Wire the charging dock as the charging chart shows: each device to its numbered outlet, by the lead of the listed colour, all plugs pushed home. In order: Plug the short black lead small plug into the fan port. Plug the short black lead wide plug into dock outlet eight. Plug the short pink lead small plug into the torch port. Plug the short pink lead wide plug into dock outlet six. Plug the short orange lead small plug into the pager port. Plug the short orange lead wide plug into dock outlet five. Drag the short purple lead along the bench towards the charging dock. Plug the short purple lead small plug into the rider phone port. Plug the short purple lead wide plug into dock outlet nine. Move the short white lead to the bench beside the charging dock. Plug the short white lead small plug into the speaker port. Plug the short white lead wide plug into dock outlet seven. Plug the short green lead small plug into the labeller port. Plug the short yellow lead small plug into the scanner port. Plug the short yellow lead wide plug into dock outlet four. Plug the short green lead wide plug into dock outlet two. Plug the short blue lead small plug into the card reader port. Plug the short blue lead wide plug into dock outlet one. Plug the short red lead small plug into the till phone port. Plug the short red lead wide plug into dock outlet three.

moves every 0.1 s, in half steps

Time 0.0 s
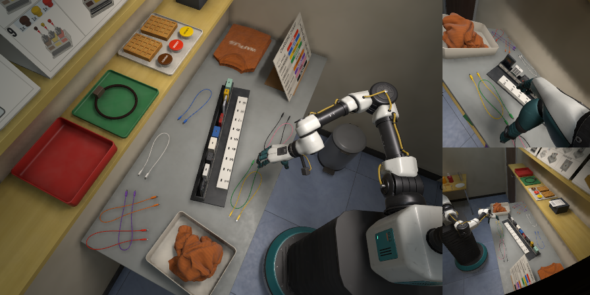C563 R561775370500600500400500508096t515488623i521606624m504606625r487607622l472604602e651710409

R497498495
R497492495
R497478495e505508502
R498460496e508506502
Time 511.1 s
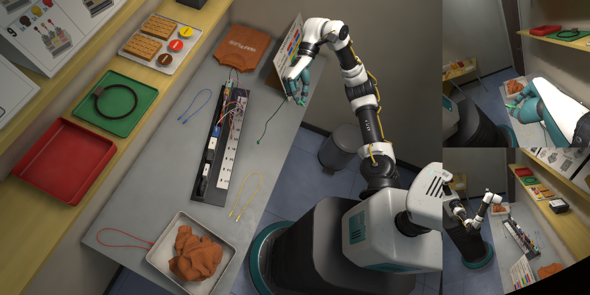C563 R569689392527571435408500462000t516537625i516555626m507545566r490542558l478540553e635709419

hold
hold
hold
hold
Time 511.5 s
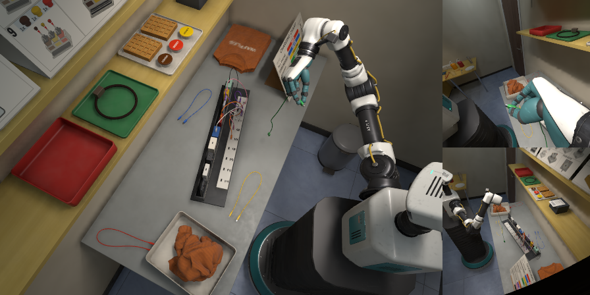C563 R569689392527571435408500462000t516537625i516555626m507545566r490542558l478540553e635709419

hold
hold
hold
hold
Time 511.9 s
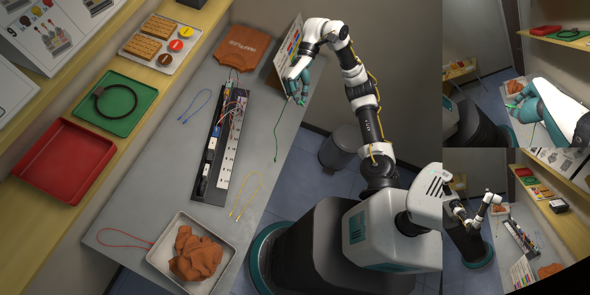C563 R569689392527571435408500462000t516537625i516555626m507545566r490542558l478540553e635709419

hold
hold
hold
hold
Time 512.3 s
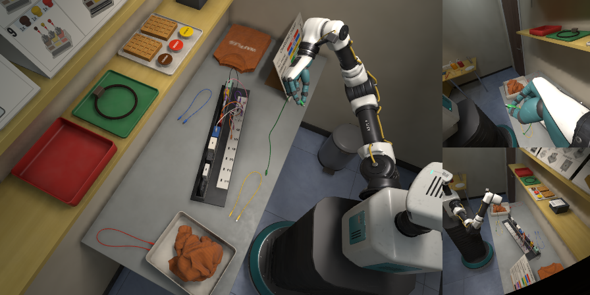C563 R569689392527571435408500462000t516537625i516555626m507545566r490542558l478540553e635709419

R497518497502494496500
R496536495502490493500
R495538494502490493500
R496526495503494495500
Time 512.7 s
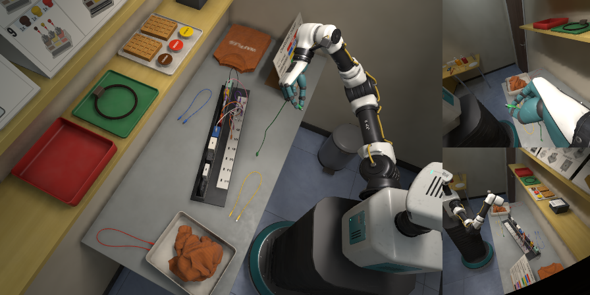C563 R569695392533570437410504457000t516537625i516555626m507545566r490542558l478540553e636710419

R496520495502494496500
R496518495
R497518497500494497500
R500518497
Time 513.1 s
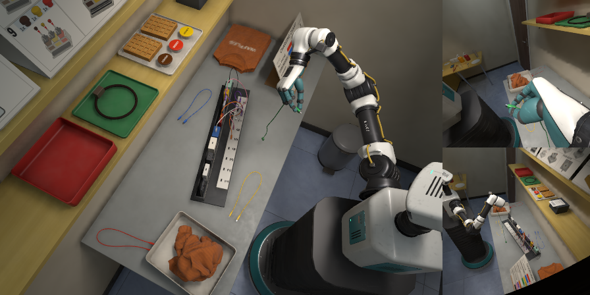C563 R569700392537570439412506453000t516537625i516555626m507545566r490542558l478540553e636710419

R497518497500494497500
R497518497502496496500
R497518497500494497500
R499520498500496497500
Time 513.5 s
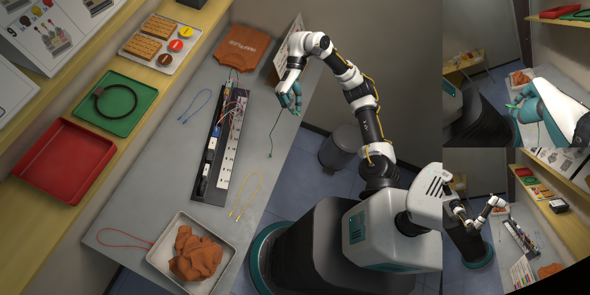C563 R569704392541569440414508450000t516537625i516555626m507545566r490542558l478540553e635711419

R498520501497496497500
R501520504497496497500
R501522510496494498500
R503528521493494498500
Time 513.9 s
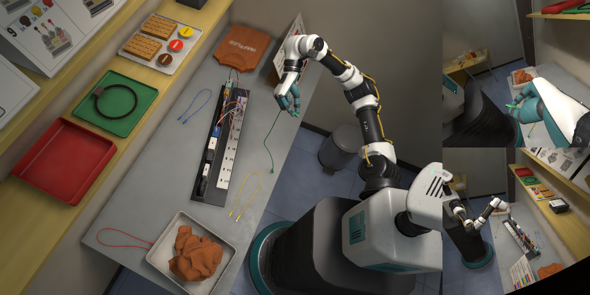C563 R569709394544566440415508447000t516537625i516555626m507545566r490542558l478540553e636711419

R509534550482496500500
R514536581470500502500
R513526602468512512500
R507514607475522516500t501507498i502491497
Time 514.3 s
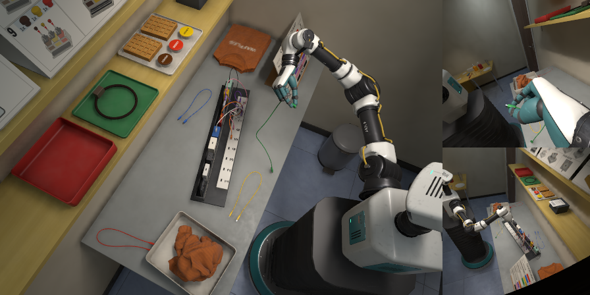C563 R571715410538556426413494450000t516537625i516555626m507545566r490542558l478540553e638711419

R501502599506528516500t500506498i501493497
R495504583532528510500t500507498i501491497
R485522563547526499500t501509497i501491497m500500499l500501499
R476550552546524489500t501511497i502490497m500500498r500501499
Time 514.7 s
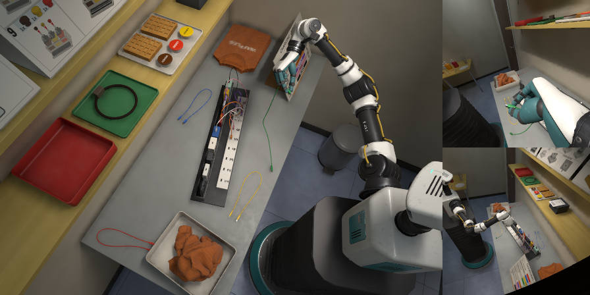C563 R569719427522571433406498467000t516537625i516554626m507545566r490542558l478541553e636712419

R478570548545520482500t501512496i502488495m500500497r500501498l500501498
R482580550546516479500t501513496i502487495
R473584539547510481500
R456586522545504485500
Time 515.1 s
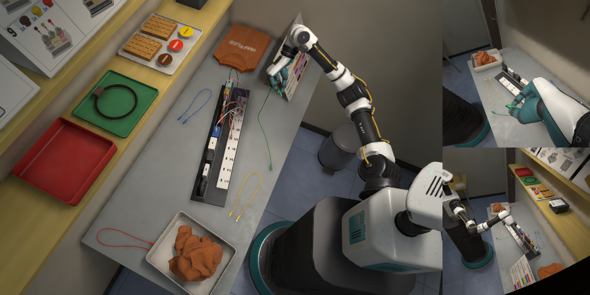C563 R565736438527584454404519478000t516537625i516554626m507545563r490543556l478542551e632717419

R435580501540500492500
R423570487534500497500
R414564476533500501500
R413560472531500502500
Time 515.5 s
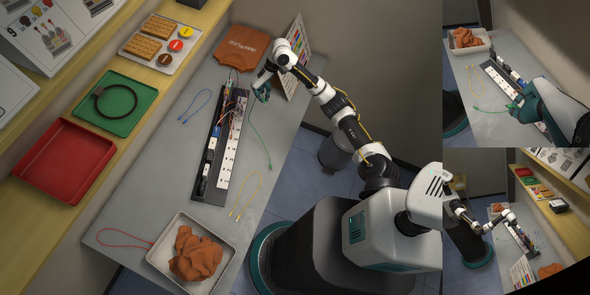C563 R550751437529592473405525483000t516537625i516554626m507545563r490543556l478542551e620731415

R413556469529502507500
R412556468529506507500
R413554466529510507500
R413552463529512509500
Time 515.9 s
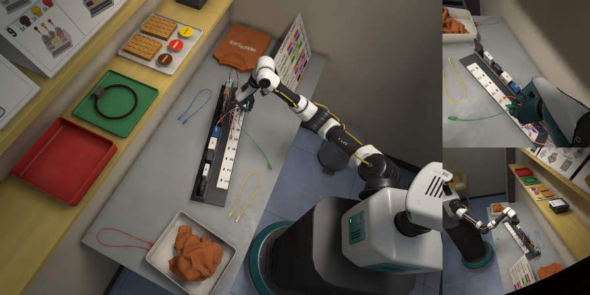C563 R533763432525596490403525492000t516537625i516554626m507545563r490543556l478542551e607745407

R412552462529514512500
R414552461530514514500
R414552461530516517500
R414552461531518518500
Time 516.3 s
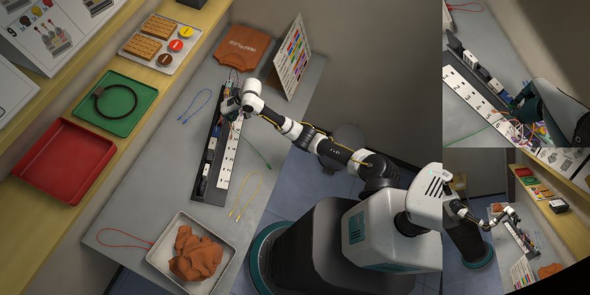C563 R515775426516598506401516506000t516537625i516554626m507545563r490543556l478542551e595758393

R417556461535518520500
R419560461542516519500
R428568462551510517500
R442574463554506511500
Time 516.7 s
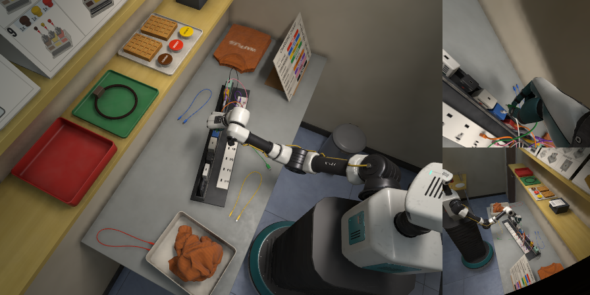C563 R500788420508594533402502518000t516537625i516554626m507545563r490543556l478542551e587769372

R463572466552500505500
R481560472543496500500
R493534482526496499500
R498512491
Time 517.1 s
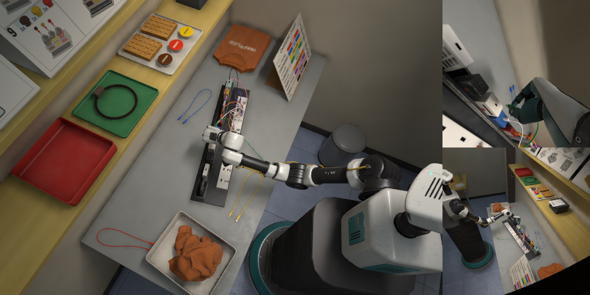C563 R496799417507583555401498516000t516537625i516554626m507545563r490543556l478542551e587776358

Rt501509497i502490496
Rt500506498i501493498
Rm500500502r500500501l501500501
Rr500499502l501499502
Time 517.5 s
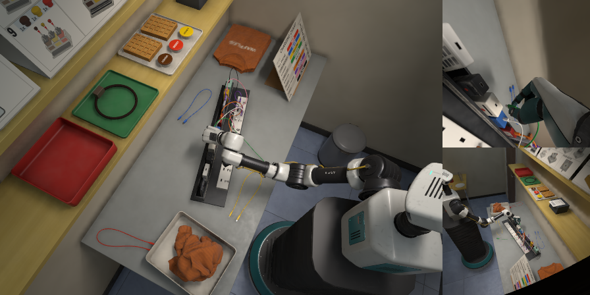C563 R496799417507583555401498516000t516537625i516554626m507545564r490543557l478542552e587776358

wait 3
Rm500499501r500500501
R504494499
R506494500
hold
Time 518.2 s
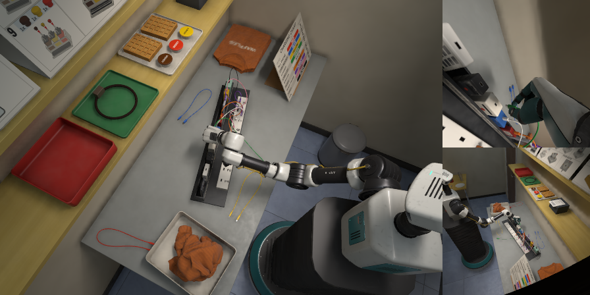C563 R496799417507583555401497516000t516537625i516554626m507544566r490542559l479541553e588776358

R503496497
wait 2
R502512496503502500500t501508498i502492497
R500528494t501511497i502489496m500501499r500501499
R501534492504502502500m500501498r500501498l500501499
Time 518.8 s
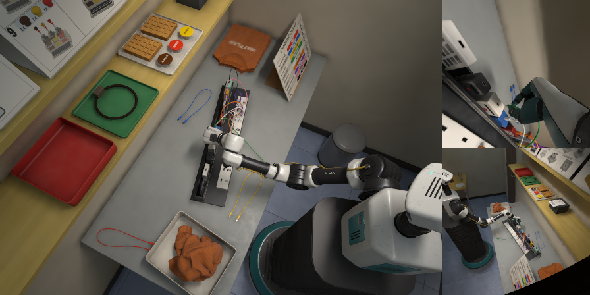C563 R496802417507583555401497517000t517537625i517554626m507544566r490542559l479541553e588776357

R499524493504502502500t501512496
R500512494i502489496m500500498r500501498l500501498
hold
hold
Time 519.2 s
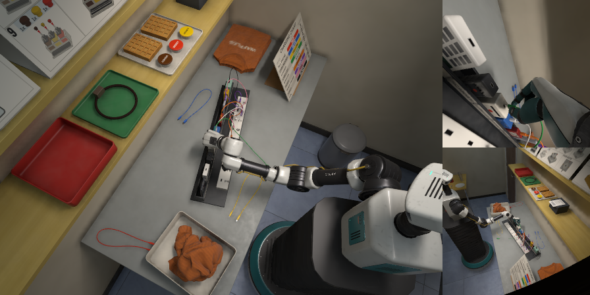C563 R496805416507582557402496518000t517537625i517554626m507545563r490543557l478542551e588777356

hold
hold
R504498499
R503502500
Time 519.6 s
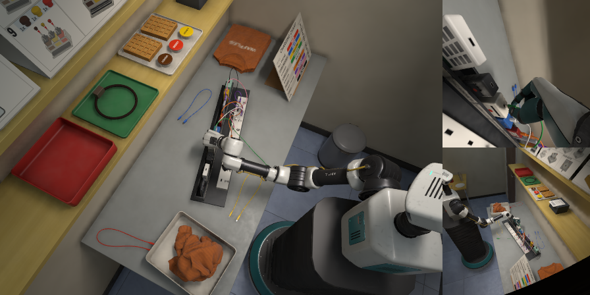C563 R496806416507582557402496518000t517537625i517554626m507545563r490543556l478542551e589777356

R502504499
R502502499
R502500499503500500500
R503500500507500499500
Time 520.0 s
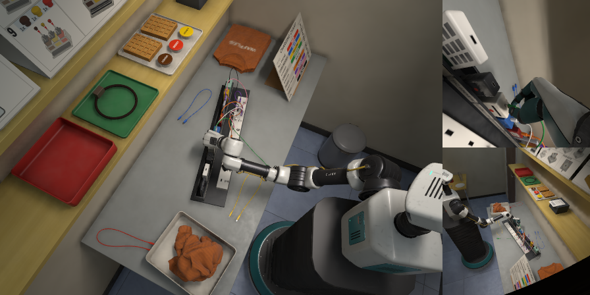C563 R496806417507581558402496518000t517537625i517554626m507545563r490543556l478542551e589777356

R503502497517500496500
R502506493526500494500
R501508489532500491500i501487495r499500499
R501510486530500492500t501514495i502484493
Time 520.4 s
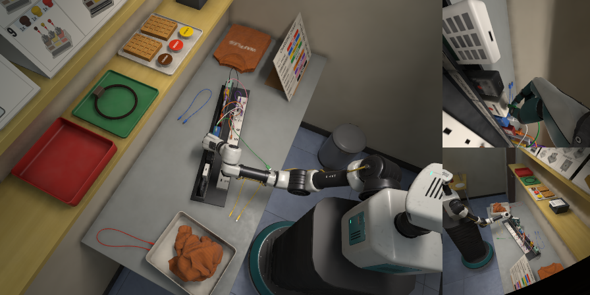C563 R496807416511570571402498517000t516537625i516554626m507545563r490543556l478542551e589778352

R502508490520500496500t502516494i503482492
Rt503519493i504481492
Rt503521492i504479491
Rt503523490i505477489
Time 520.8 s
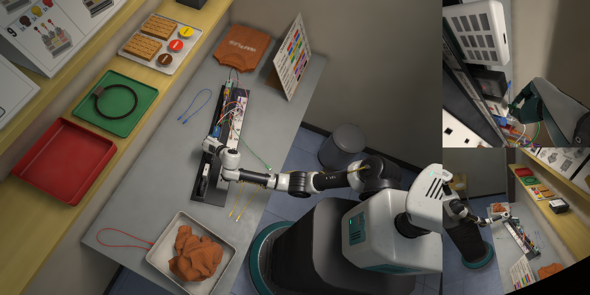C563 R496808415511565575401497517000t516538624i516554626m507545563r489543556l478542551e589779350

Rt503523491
hold
Rt503522491
R500502497503504495500
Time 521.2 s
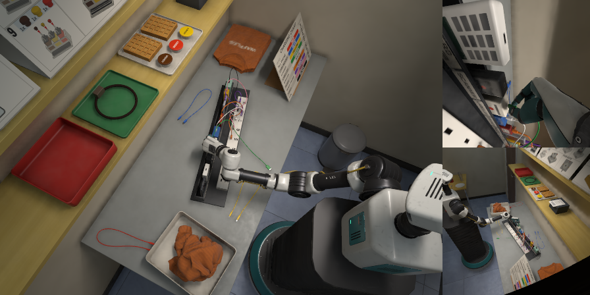C563 R496808415511565575402497517000t516538624i516554626m507545563r489543556l478542551e589779350

R499504496509510489500
R498504494513512491500
R500508494510510499500
R503510497504506507500
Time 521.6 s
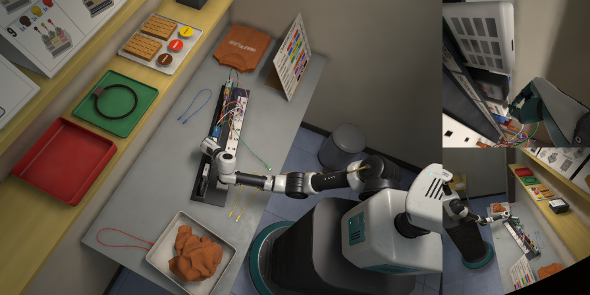C563 R496808415518559579403499524000t516538624i516554626m507545563r489543556l478542551e585777348

R507512499501506510500
R507514499501504510500
R507516499501504507500
hold
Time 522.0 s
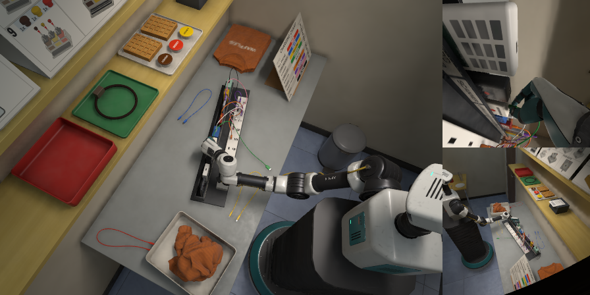C563 R496809415517559579404492526000t515538624i516554626m507545563r489543556l478542551e586778348

R506510500498502501500
R504510499
hold
hold
R504506499
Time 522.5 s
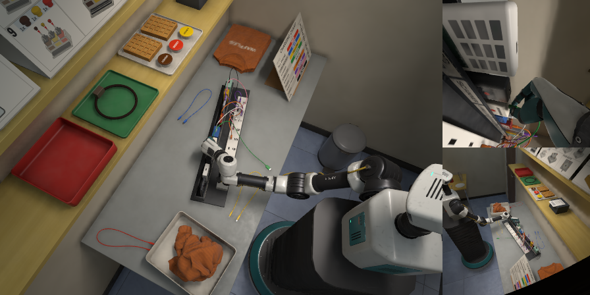C563 R496809415516559579404492526000t515538624i516554626m507545563r489543556l478542551e587778348

R504500499
R504496499t506522491
R504496499
R504496499
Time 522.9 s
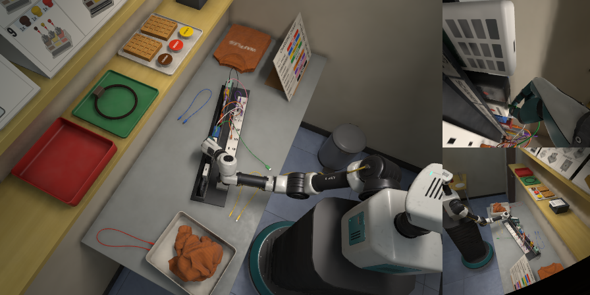C563 R496809415517560578404492526000t516538624i516554626m507545563r489543556l478542551e587778348

hold
hold
hold
hold
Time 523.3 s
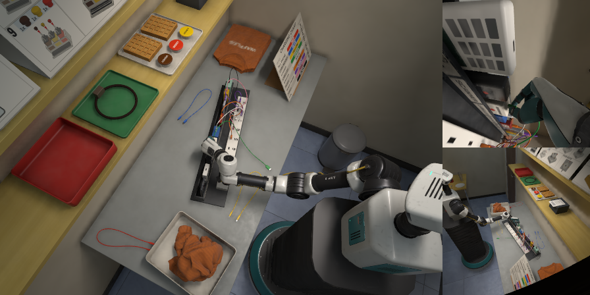C563 R496809415517560578404492526000t517538624i516554626m507545563r489543556l478542551e587778348

Rt502512496i502488495
Rt499500500i500499500
R503496497t500498500i500502500
Rt500496500i499504500
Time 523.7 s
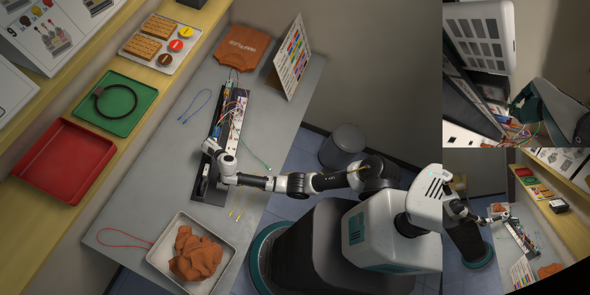C563 R496809415517560578404492527000t516537625i516556626m507545563r489543556l478542551e587778348

Rt500490500i499510499m500500502r500499502l500499501
Rt499490500i499513499m500499505r500500504l501497503
Rt499493500i499510499m500499504r500499505l501498505
Ri500503500m499499507r501497505l500499503
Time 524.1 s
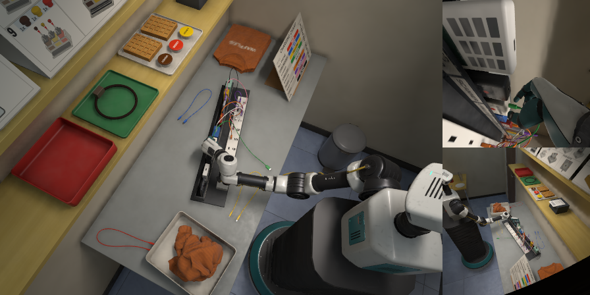C563 R496809415517560578404492527014t516527625i515568625m507544567r490542559l479539554e587778348

Rr501497504l500500502
Rm500500505r500498503l500500502
Rr500500502
R502492499m500500502r500500502
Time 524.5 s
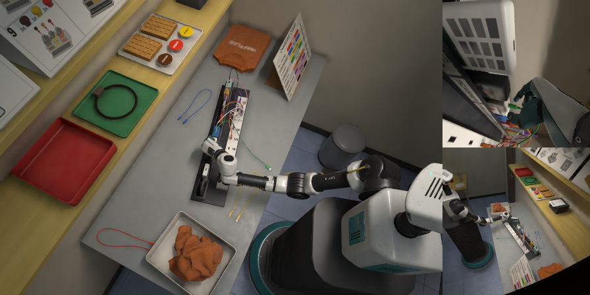C563 R496809415517560578404492527014t515526625i515567625m506543573r490540564l478539557e587778348

Rl500500502
Rr500500502
Rm500501501
Rl501500501
Rl501500501
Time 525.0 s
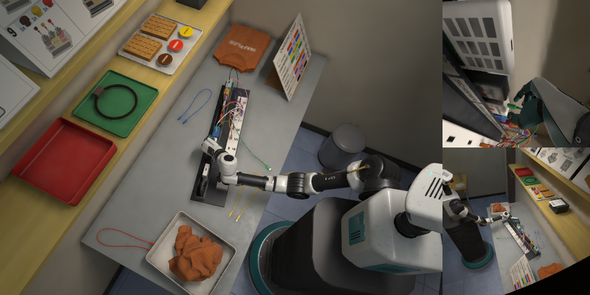C563 R496808415517560578404492527014t515526625i515567625m506544574r490540566l479539559e587778348

R502494496500502503500t500501500
R502486493490506513500t500507499i500494499m500500499r500501499
R500476487481510527500t500503500i500497500m499500500r500501500
R500466484470514539500t500508498i501493498m500500499r500500499l500500499
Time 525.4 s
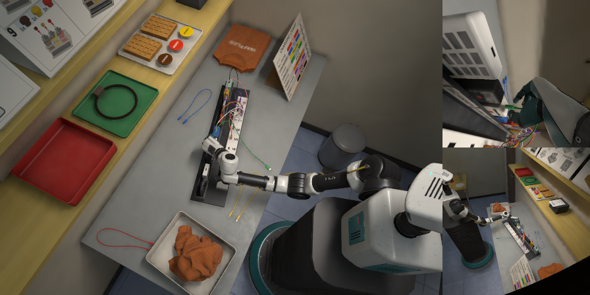C563 R496806414513568572407483532008t515531624i515564625m506544574r490540566l479539559e588778348

R500460482464516544500t500499500i500501500m500500501r499500500l500500501
R500454482459516548500
R502452480458514549500i499503501r500500501l500500501
R504450483459514548500
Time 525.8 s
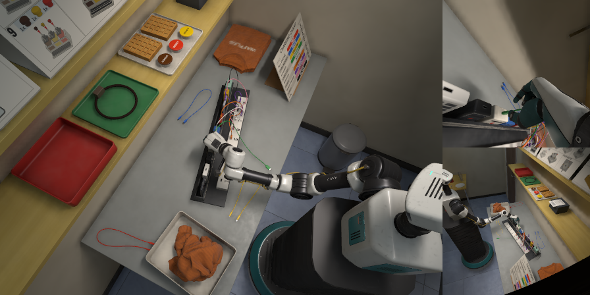C563 R495799409493587550420466549009t515530624i515564625m506544575r490540566l479539560e591781349

R507446484458512546500
R513446481455510546500
R519448476453506543500
R529450470449502541500
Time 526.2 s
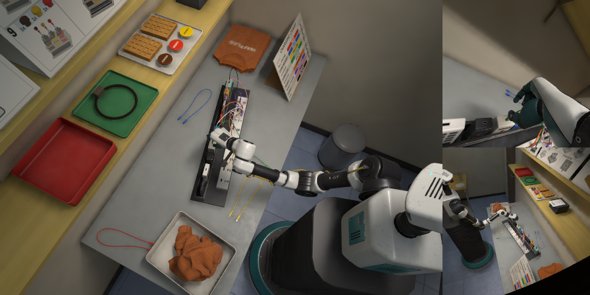C563 R497789405467592522435461565010t515530624i515565625m506544575r490540567l479539560e598783352

R540454461449498539500
R557464446445494531500
R572476430443488522500
R581486420448482513500
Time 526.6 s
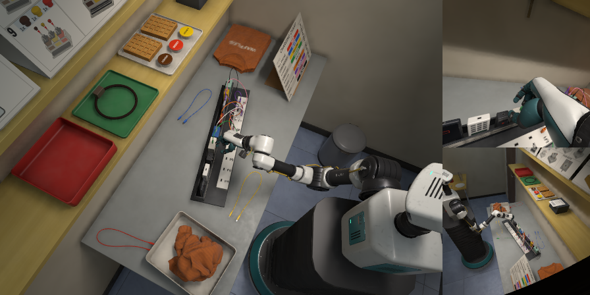C563 R507783392449585486438475574010t515530624i515565625m506544575r490540567l479539560e613787359

R582496417456480504500
R573506425462480496500
R557510438469484492500
R533508461481490493500
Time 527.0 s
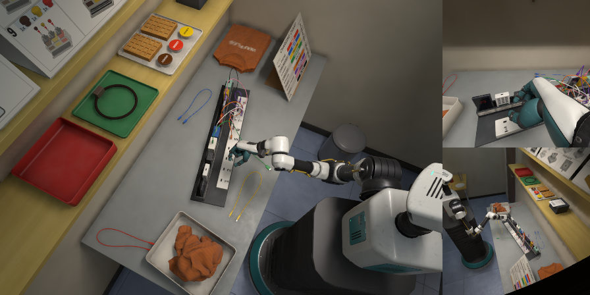C563 R521784377453579461429493571010t515530624i515565625m506544575r490540567l479539560e630787366

hold
hold
hold
hold
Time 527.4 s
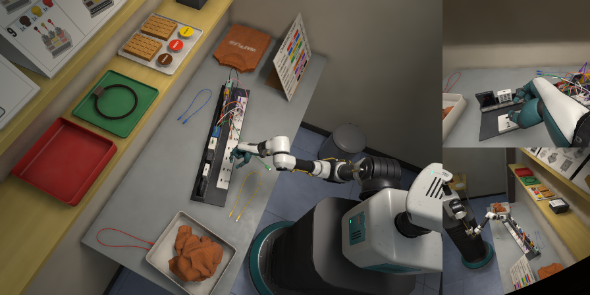C563 R522784377455579459429495570010t515530624i515565625m506544575r490540567l479539560e632786368

hold
R499500498
R497500500
hold
hold
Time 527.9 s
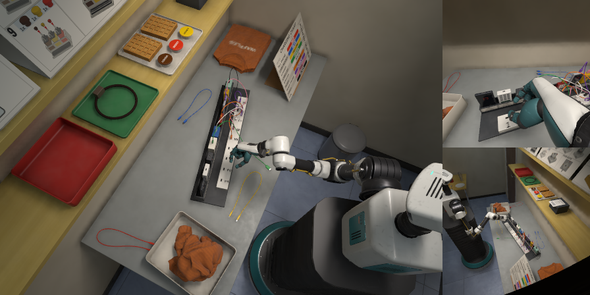C563 R521784377455579459429495570010t515530624i515565625m506544575r490540567l479539560e631786368

hold
B499501501
B494506507
B484514519
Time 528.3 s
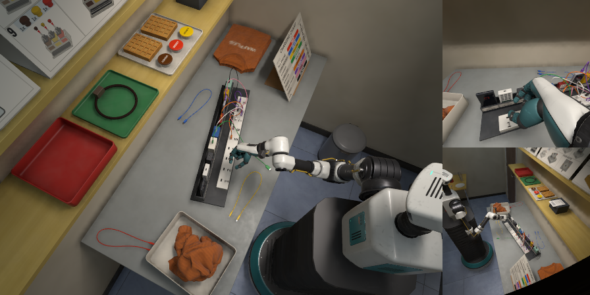C563 R521785375455579458428496569010t515530624i515565625m506544575r490540567l479539560e631786367

B474522532
B468528539
B468528539
B473523532
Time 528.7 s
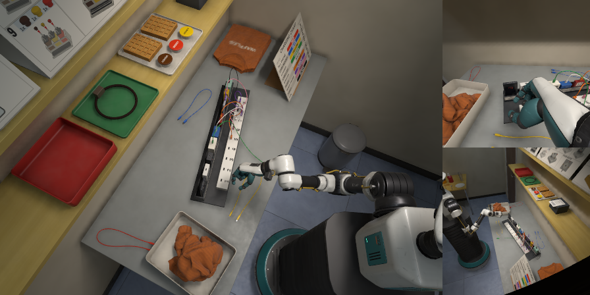C563 R525784348459579454421495561010t515530624i515565625m506544575r490540567l479539560e634787354

B483515521
hold
hold
hold
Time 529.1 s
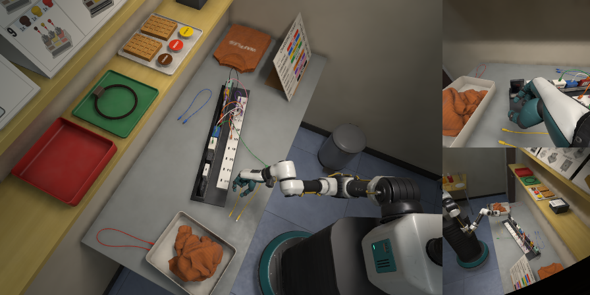C563 R524785345461579453420495559010t515530624i515565625m506544575r490540567l479539560e635786351

hold
hold
hold
hold
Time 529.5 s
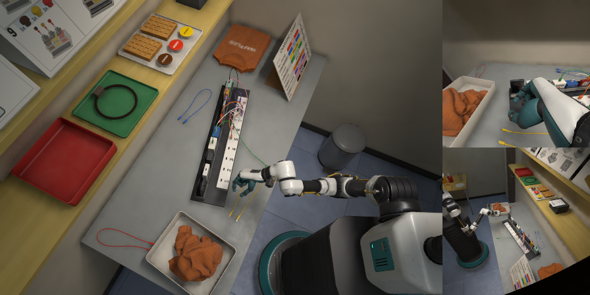C563 R525784344461579453420495559010t515530624i515565625m506544575r490540567l479539560e635786351

hold
hold
hold
hold
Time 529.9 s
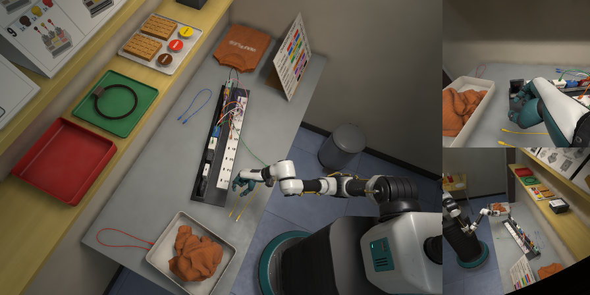C563 R525785345461579453420495559010t515530624i515565625m506544575r490540567l479539560e635786351

R500500496
R500512496e502512506
R501530497e503530508
R502550499e504546507
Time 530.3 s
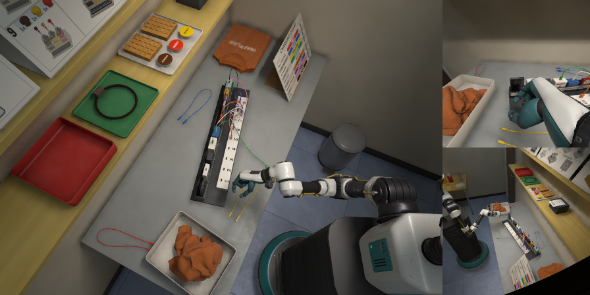C563 R525789344461579453419495559010t515530624i515565625m506544575r490540567l479539560e635789351

R499556498e506550506
R499550498e503546505
R501542497e501544509
R501538497e500544512
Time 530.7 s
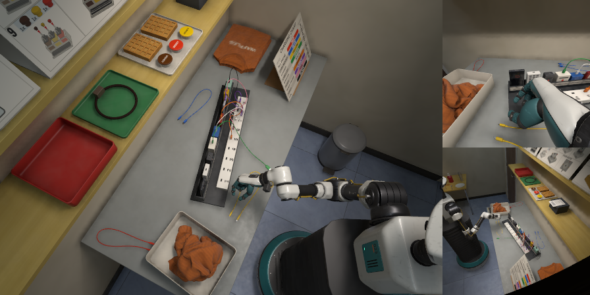C563 R525800344461579453420495559010t515530624i515565625m506544575r490540567l479539560e636799351

R501532497e497542514
R499516498e495530515
hold
hold
